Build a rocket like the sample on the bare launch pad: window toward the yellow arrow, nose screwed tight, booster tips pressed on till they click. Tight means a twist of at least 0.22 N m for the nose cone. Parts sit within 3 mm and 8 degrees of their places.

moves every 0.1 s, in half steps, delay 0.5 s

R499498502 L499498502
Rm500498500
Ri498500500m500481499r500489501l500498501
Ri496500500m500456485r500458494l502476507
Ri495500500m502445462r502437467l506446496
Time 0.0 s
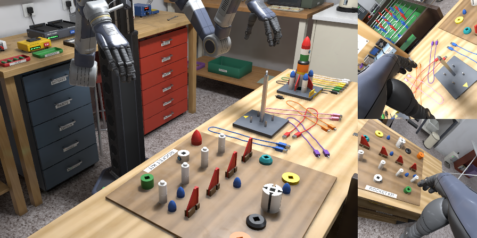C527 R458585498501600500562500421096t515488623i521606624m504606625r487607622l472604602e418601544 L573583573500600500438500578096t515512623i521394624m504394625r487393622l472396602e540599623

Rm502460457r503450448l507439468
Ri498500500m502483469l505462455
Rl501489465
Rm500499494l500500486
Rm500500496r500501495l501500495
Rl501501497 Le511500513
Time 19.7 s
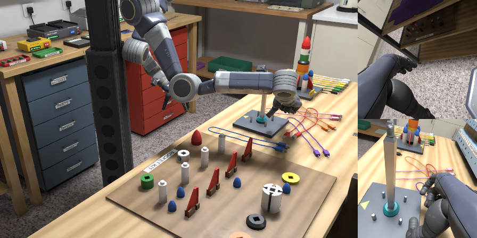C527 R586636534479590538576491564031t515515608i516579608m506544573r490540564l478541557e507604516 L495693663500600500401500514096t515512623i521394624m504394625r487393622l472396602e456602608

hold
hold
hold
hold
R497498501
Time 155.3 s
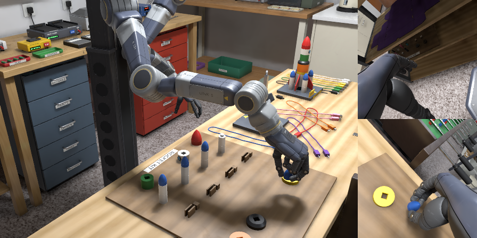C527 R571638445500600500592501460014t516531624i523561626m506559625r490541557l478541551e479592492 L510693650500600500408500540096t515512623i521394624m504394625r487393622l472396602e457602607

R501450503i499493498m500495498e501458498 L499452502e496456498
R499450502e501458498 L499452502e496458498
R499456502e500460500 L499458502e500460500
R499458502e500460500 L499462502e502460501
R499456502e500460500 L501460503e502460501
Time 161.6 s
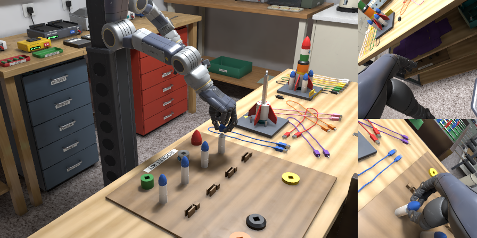C527 R533631497501600500592499460014t515532624i523561626m506559625r490543556l478542551e450572556 L510642650500600500408500540096t515512623i521394624m504394625r487393622l472396602e457551607

R499512502
R499516502
R499518502
R498522504
R498520504
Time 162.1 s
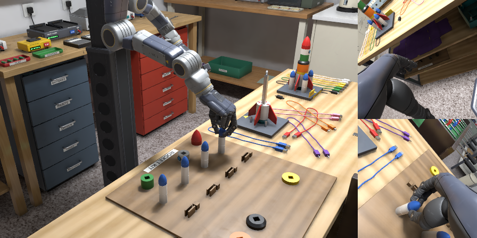C527 R533634497500600498592500460012t515532624i524561625m506559625r490543556l478542551e450572555 L510642650500600500408500540096t515512623i521394624m504394625r487393622l472396602e457551607

R496520503
hold
Rt505522492m500494498
hold
hold
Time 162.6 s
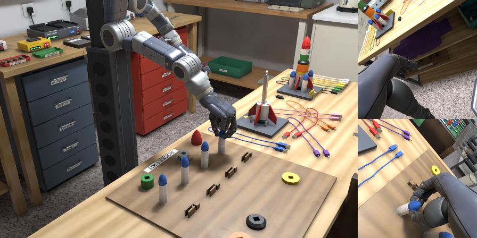C527 R533636497500600497591499460011t514532624i524560625m506557624r490543556l478542551e449572554 L509642650500600500408500540096t515512623i521394624m504394625r487393622l472396602e457551607

R497508505t502511497i499494498m500497499
R497504505t500499500i500499500m500499500
R498504504t500498500i500501500m500501500
R498502504t500497500i500502500m500503500
R498490504t500497500i500504500m500504500
R498472504t500493500i500507500m500510500r500499502l500499501
R499456502t501495500m500509501r500497503l501497503
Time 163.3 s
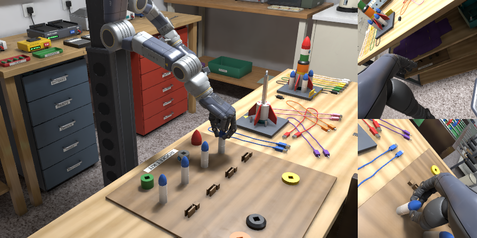C527 R533636496500600497592499460011t514533624i524561625m506557624r490543556l478542551e449572554 L509642650500600500408500540096t515512623i521394624m504394625r487393622l472396602e457551607

R499448502m500507501r500498506l500499504
R499456502r500499504l500499503
R499470502l501499506
R500484500m500501500r500500502
hold
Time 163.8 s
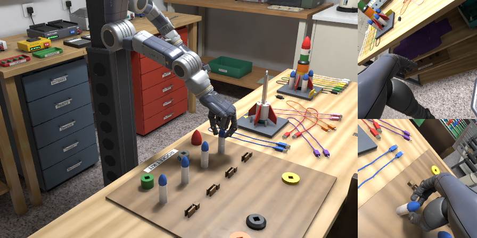C527 R533633497499600498592500460025t514526624i524567625m506565624r490542557l478541551e450572555 L510642650500600500408500540096t515512623i521394624m504394625r487393622l472396602e457551607

Rr500500502
Rr500500502
hold
Rr500500502
hold
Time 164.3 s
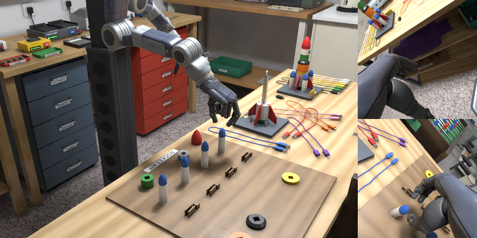C527 R533624497499600498592500460030t514524624i524569625m506569625r490540562l479539558e450572556 L510642650500600500408500540096t515512623i521394624m504394625r487393622l472396602e457551607

hold
Rt500499501i499503501m500499500
Rt500491502i498511503m500492496
Rt500479502i496522502m499481479
Rt501470499i494527499m500476461
Rt501473497i495524496m501484459
Ri495514496m501496476
Rm500498491
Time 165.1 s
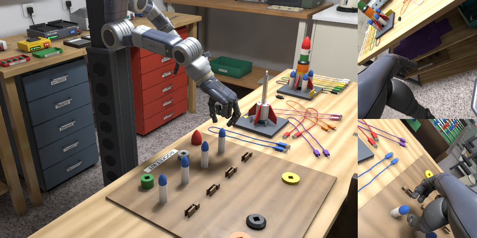C527 R533624497499600498592500460032t514523625i524571626m506569625r491540566l479539559e450572556 L510642650500600500408500540096t515512623i521394624m504394625r487393622l472396602e457551607

Rm500500495
hold
hold
hold
hold
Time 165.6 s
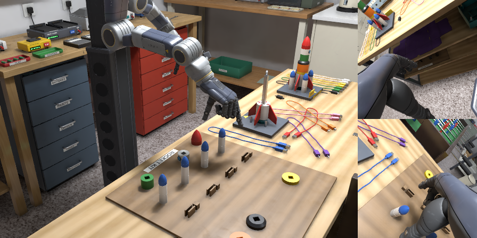C527 R533624497499600498592500460070t515489623i516603625m506544578r491540566l479539559e450572556 L510642650500600500408500540096t515512623i521394624m504394625r487393622l472396602e457551607

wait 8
R485498485500506500500t500513502i500492501
R469496468500514500500t500517502i500488501
R454494449503522499500i500490500
R442492434504528497500t500510499
R434492423502532496500t500509499i500493499
R432492422503532499500t500511500i500489500
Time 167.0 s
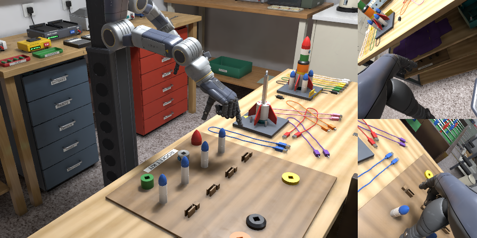C527 R533624496499600498591500459070t515488623i515603625m506544574r491540566l479539559e450572556 L510642650500600500408500540096t515512623i521394624m504394625r487393622l472396602e457551607

R432492422503532499500t500512500i500489500
R432492422502532496500t500510500i500489500
R432492422502532496500t499500500i500496500
R431492421501532498500t500502499i500495499m500500499r500500499
R432494422501534498500t500501500i500496500m500499500r499500500
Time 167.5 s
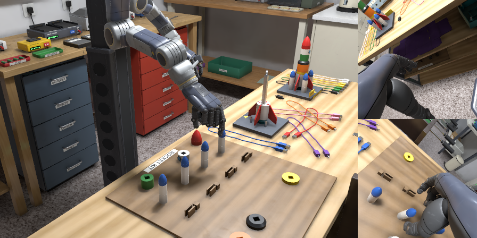C527 R518623480501600500579499439040t515510624i515586626m506544574r491540566l479539559e451572557 L510642650500600500408500540096t515512623i521394624m504394625r487393622l472396602e457551607

R434494423502534496500t500504500i499495500e482498452
R438498425502530496500t500503500i500497500m500500501r500500501
R444508430501526498500t500504499i500496499m500501500
R469518452500516500500t501509498i501491498m500500498r500500498l500501498
R488524471500508500500t500501500i500499500m499500500r499500500l500500501 L499500502
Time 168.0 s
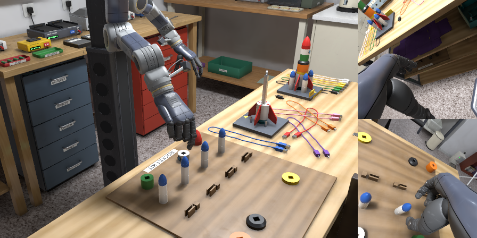C527 R500621459504600502557500418025t515519624i515574625m506544574r490540565l479539559e450572549 L510642650500600500408500540096t515512623i521394624m504394625r487393622l472396602e457551607

R498516490t500504500i500496500m500500499r500500499l500500499
R501504498t499496501i499505501m500500501r500500501l500500501
hold
hold
hold
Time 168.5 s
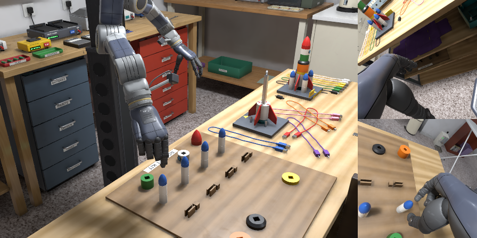C527 R487624441506600503537500407013t516527623i516566624m506543573r490540565l479539558e446571537 L510642650500600500408500540096t515512623i521394624m504394625r487393622l472396602e457551607

hold
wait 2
R500498504
R502498505
hold
hold
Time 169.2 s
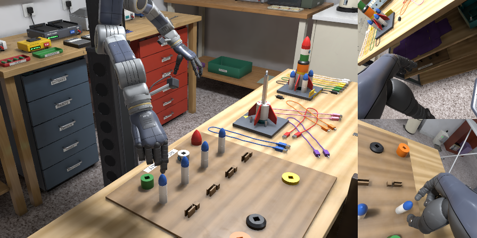C527 R487625440507600503537500407018t515523624i515570625m506543574r490540566l479539559e446571535 L510642650500600500408500540096t515512623i521394624m504394625r487393622l472396602e457551607

hold
R502508492
R505520482
R506534485
R502544492
R499538497498502499500
R500524500
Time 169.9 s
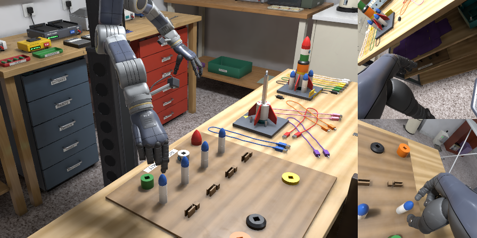C527 R487625440507600503537500407018t515523624i515570625m506543574r490540566l479539559e446571535 L510642650500600500408500540096t515512623i521394624m504394625r487393622l472396602e457551607

R500512504
hold
hold
hold
hold
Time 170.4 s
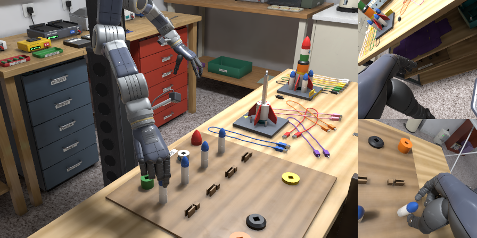C527 R488635437507600503536500407019t515523624i515570625m506543574r490540566l479539559e445570530 L510642649500600500408500540096t515512623i521394624m504394625r487393622l472396602e457551607

Rt500508500i500492500
R499498502500498500500t501511500i501489500
Rt500511500i501488500
Rt500502499i500497499
R501498503t501505498i501494497m500500497r500500497l500500498
Rl501500497
Rt501508498i501493498m500500497r500500497
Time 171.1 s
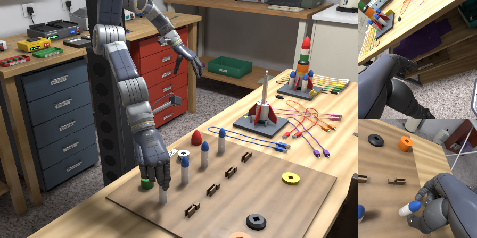C527 R488636437507600502536499407016t515525624i515569625m506543574r490540566l479539559e445570530 L510642650500600500408500540096t515512623i521394624m504394625r487393622l472396602e457551607

R499494502m500500497r500500497l501501498
R501476503500502500500m500500497l500500498
R506456505m500500497r500500497l500500498
R529438517500502500500m500500497l500500498
R553432532499504502500
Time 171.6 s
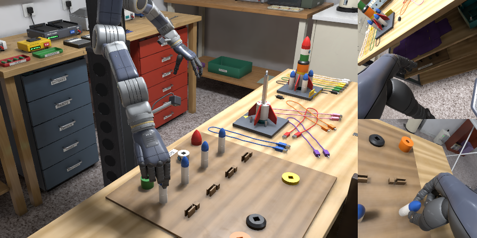C527 R488636437507600502537500407008t515530624i516562625m506543572r490540564l478539558e445570530 L510642650500600500408500540096t515512623i521394624m504394625r487393622l472396602e457551607

R574444545499506502500m500500497r500501498l500501498
R585460553500506500500
R588472560501506498500
R584476564500506500500m500501499r500501499
R580480571500506500500e507500499
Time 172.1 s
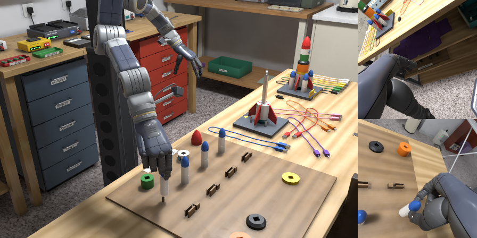C527 R491628438507600502536500407007t515530624i516562625m506544567r490540560l479540554e446570532 L509641650500600500408500540096t515512623i521394624m504394625r487393622l472396602e457551607

R576484575500508500500e506500497
R570486582500508500500e509500496
R568490585500506500500
R565494588500506500500
R561496590500508500500
